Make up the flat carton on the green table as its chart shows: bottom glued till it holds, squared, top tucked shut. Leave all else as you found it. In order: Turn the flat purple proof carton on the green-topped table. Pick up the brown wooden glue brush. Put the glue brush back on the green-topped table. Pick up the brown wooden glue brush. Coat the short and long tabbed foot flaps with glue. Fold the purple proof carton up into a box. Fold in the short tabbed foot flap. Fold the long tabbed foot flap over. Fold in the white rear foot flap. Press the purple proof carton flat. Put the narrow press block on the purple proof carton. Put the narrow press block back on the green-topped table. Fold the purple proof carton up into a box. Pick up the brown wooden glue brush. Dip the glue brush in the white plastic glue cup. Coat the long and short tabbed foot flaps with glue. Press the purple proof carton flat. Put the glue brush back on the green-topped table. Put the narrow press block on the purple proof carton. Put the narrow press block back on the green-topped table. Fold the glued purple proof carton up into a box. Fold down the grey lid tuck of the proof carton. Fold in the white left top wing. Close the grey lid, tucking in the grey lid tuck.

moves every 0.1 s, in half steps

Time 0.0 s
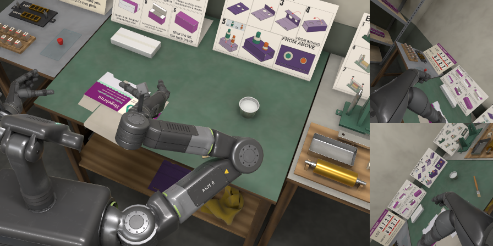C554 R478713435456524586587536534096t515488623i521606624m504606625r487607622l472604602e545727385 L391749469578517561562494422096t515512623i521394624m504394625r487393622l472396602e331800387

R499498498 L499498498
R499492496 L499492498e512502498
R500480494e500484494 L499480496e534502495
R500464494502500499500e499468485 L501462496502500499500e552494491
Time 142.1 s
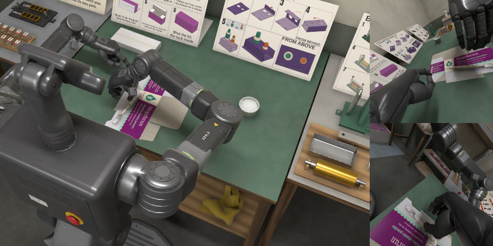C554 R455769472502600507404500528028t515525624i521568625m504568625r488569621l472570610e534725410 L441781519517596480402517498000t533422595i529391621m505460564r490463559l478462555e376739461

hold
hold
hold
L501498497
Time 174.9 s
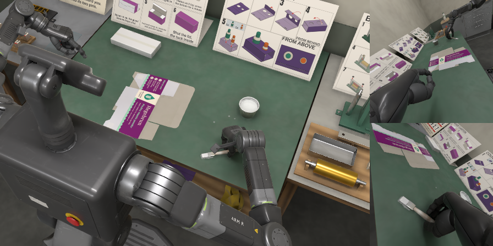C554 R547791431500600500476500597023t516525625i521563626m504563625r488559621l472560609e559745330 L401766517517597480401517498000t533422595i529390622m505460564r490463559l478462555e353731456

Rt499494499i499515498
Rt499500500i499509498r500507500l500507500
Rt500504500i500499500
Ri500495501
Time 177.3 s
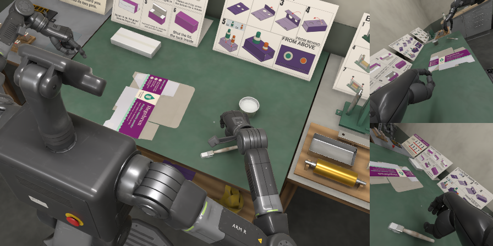C554 R542767433491597524487474596028t515525624i521569625m504568625r488569621l472570609e560739321 L401766517517597480401517498000t533422595i529390622m505460564r490463559l478462555e353731456

hold
Rt505502500i501504501m500501500
Rt527513498i501519501m500513504r499505501l500502500
Rt547533486i503549492m499542503r498523502l497510500
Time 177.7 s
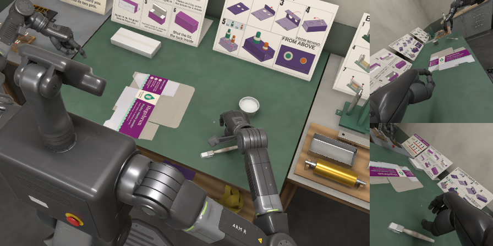C554 R542767433491597524487475596032t533532624i522582626m504577628r487572622l472572609e560739322 L401766517517597480401517498000t533422595i529390622m505460564r490463559l478462555e353731456

Rt546551469i505562477m500569487r496553493l493527495
Rt521559457i504547476m501564476r496564478l490541485
Rt493549462m501540476r497545479l492537480
Rt485528479i501508492r499519487l496524482
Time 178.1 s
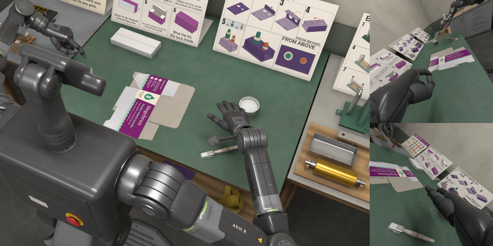C554 R542767433491597524487475596031t564598577i526638603m504650606r483639604l461616593e560739322 L401766517517597480401517498000t533422595i529390622m505460564r490463559l478462555e353731456

Rt490510494i501502498m500503497
Rt495498505i501494506m500477516r500493506l499502498
Rt494488514i502484514m500420517r503448519l501482513
Rt486482517i502478516m501395477r506406494l510437513
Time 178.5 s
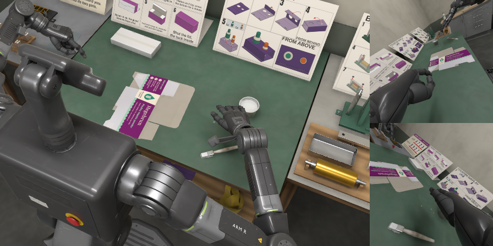C554 R542767433491597524487475596001t553595585i528629611m504594626r485606620l462609597e560739322 L401766517517597480401517498000t533422595i529390622m505460564r490463559l478462555e353731456

Rt477481513i501478513m501422441r507412453l517419480
Rt482487506r500455439l514441456
Rt490495502i500493503r501490465l509480458
Rt498497500m500500494r501500491l503499483
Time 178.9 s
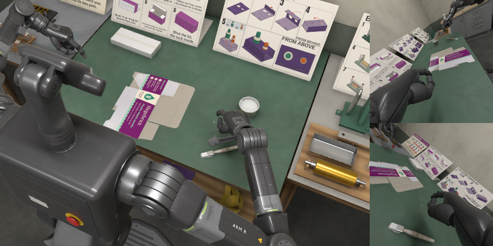C554 R542767433491597524487475596000t532580594i529611621m505540566r490537563l478537559e560739322 L401766517517597480401517498000t533422595i529390622m505460564r490463559l478462555e353731456

Rt500498501m500500498r501501496
Rt501496502
Rt500482517i498499502m500498511r500499501l500500501
Rt495461528i495495503m500510540r499498526l501497514
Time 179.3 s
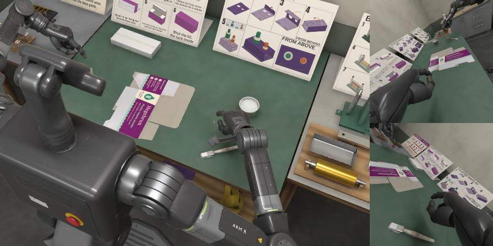C554 R542767433491597524487475596000t533569605i528611622m505538572r490536562l478536559e560739322 L401766517517597480401517498000t533422595i529390622m505460564r490463559l478462555e353731456

Rt489425527i493493503m499541556r497525556l499509539
Rt485435515i495496501m499565545r496556557l494544548
Rt487451500m499554520r498562532l493565529
Rt492476495i499500500r500540507l496555504
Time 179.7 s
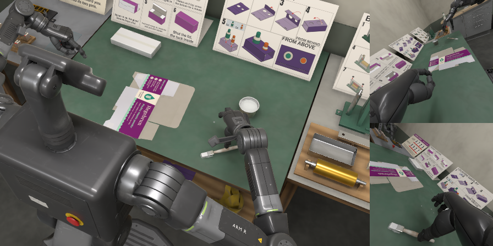C554 R542767433491597524487475596092t517496625i521605624m504600626r487591624l473587609e560739322 L401766517517597480401517498000t533422595i529390622m505460564r490463559l478462555e353731456

Ri499499501m500510499l499525494
Rr500511498l500508497
R502502499495498498500t499509501i500490501m500495500r500499498l500496502
R507510501483494493500t500515501i500486501m500488500r500492499
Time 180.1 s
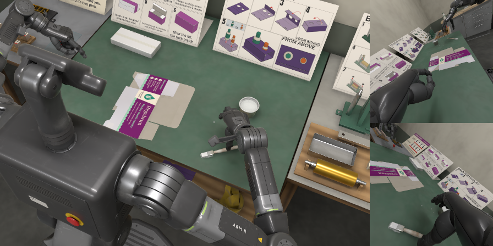C554 R542768432491597522486477596091t515494624i521598626m504602625r488600622l472599605e561739322 L401766517517597480401517498000t533422595i529390622m505460564r490463559l478462555e353731456

R512518501472490489500t500516501i500488500m500488500r500489500l500494503
R514526502469490486500t500513500i500490500m500488500r500488500l500494503
R512542501472490487500t500513500i500489500m500488500r500489500l500493503
R509568500480492492500t500513500i500489500m500488500r500489500l500490502
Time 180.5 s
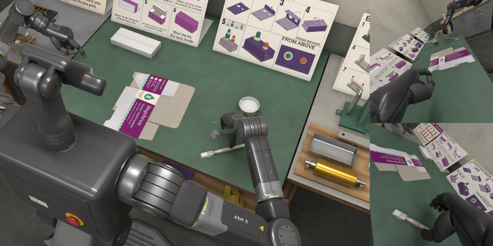C554 R545774432499600503478497598057t515512624i521583626m504585625r488584622l472590609e563739331 L401766517517597480401517498000t533422595i529390622m505460564r490463559l478462555e353731456

R504572498488496494500t500512500i500489500m500488500r500488500l500489501
R501548497t500510500i500488500m500488500r500488500l500489500
Rt500507500i500494500m500489500r500493500l500490499
Rt500502500i500494500m500495500r500495500l500491500
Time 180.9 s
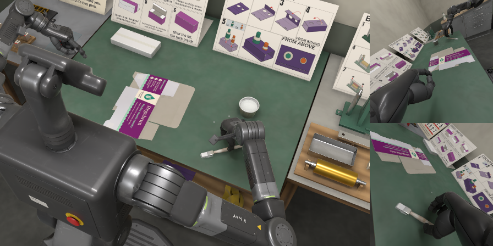C554 R545783432500600500477500597032t515524624i521571626m504571625r488572622l472575609e561742332 L401766517517597480401517498000t533422595i529390622m505460564r490463559l478462555e353731456

Rt500502500m500496500r500497500l500495500
Rt500503499i500496499m500499499r500497500l500497500
R499510498t500499500i500499500m500499500
R499524498t500501500m500499500
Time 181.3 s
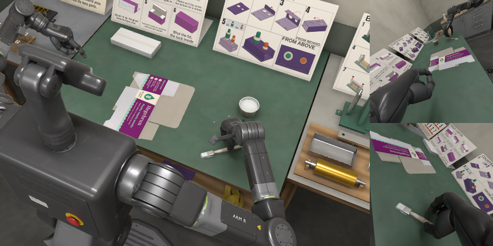C554 R545784432500600500477500597029t515525624i521568625m504569625r488569622l472571609e561742332 L401766517517597480401517498000t533422595i529390622m505460564r490463559l478462555e353731456

R497534499500498500500
R499534498t500501500
R499528498
R499520498
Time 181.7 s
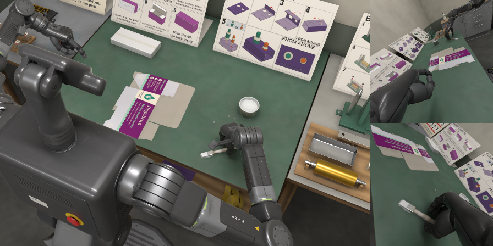C554 R545790432500600500476500597028t515525624i521568626m504568625r488569622l472571609e559745332 L401766517517597480401517498000t533422595i529390622m505460564r490463559l478462555e353731456

R499512498
R499510498
hold
R502502499
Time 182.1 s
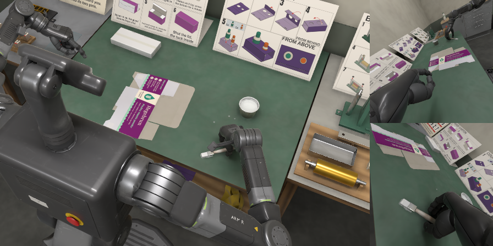C554 R545792432500600500477500597028t515525624i521568626m504568625r488569622l472571609e559745332 L401766517517597480401517498000t533422595i529390622m505460564r490463559l478462555e353731456

hold
Ri501501500
hold
Rt500504500i500495500m500495500r500495500l500495500
